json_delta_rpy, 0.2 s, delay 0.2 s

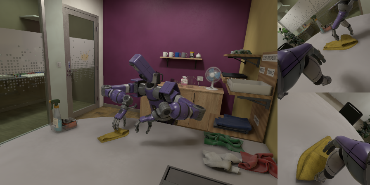R 490 10 53, -2 0 -100, 100 9 -2, 72, tips 15 4 125, 21 90 125, 4 90 125, -13 91 122. L 518 252 114, 10 -15 -98, -54 83 -18, 47, tips 15 -16 125, 21 -78 126, 4 -78 126, -12 -79 121. Base. Camera 1330 910 617, -74 -64 -22, -66 75 4

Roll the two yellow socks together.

{"right": {"position": {"x": -4.4, "y": -0.4, "z": -4.7}, "rotation": {"roll": 1.3, "pitch": -5.6, "yaw": 1.3}, "grip": 0.71, "thumb": {"thumb_x": 0.0, "thumb_y": 1.1, "thumb_z": 0.0}, "index": {"index_x": 0.0, "index_y": -1.7, "index_z": 0.0}, "middle": {"middle_x": 0.0, "middle_y": -1.9, "middle_z": 0.0}}, "left": {"grip": 0.48}}
